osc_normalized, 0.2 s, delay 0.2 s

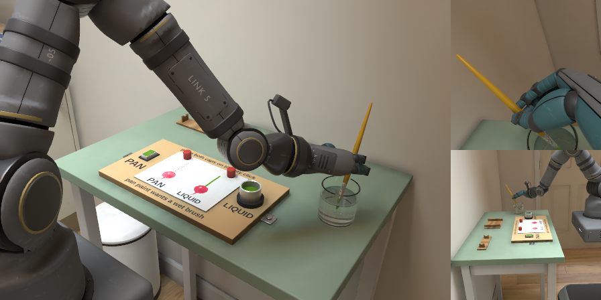R 532 -218 913, 92 0 -40, -1 -100 0, 4, tips 13 34 105, 17 50 106, 4 51 105. Base. Camera -77 -404 1248, 71 53 -47, 60 -80 1

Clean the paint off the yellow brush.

[-0.001, 0.009, 0.002, 0.000, 0.000, 0.000, 1.00, 0.000, 0.000, 0.000, 0.000, 0.000, 0.000, 0.000, 0.000, 0.000, 0.000, 0.000, 0.000]
